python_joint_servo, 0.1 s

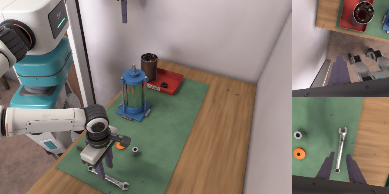R joints 109 88 -126 107 -95 74 47, 355 -474 63, 0 0 -100, -46 -89 0, 36. L joints 128 59 -107 112 -67 98 45, 392 274 302, 0 0 -100, -12 -99 0, 0. Torso joints 385. Base. Camera 471 -867 737, 3 76 -65, 100 -2 2
right.servo_j([1.907, 1.542, -2.202, 1.873, -1.652, 1.288, 0.817])
right.gripper.move(0.036)
left.servo_j([2.227, 1.022, -1.867, 1.952, -1.163, 1.702, 0.790])
left.gripper.move(0.000)
torso.move(0.385)
base.move(0.000, 0.000, 0.000)

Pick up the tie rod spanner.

right.servo_j([1.870, 1.519, -2.220, 1.855, -1.657, 1.233, 0.821])
right.gripper.move(0.033)
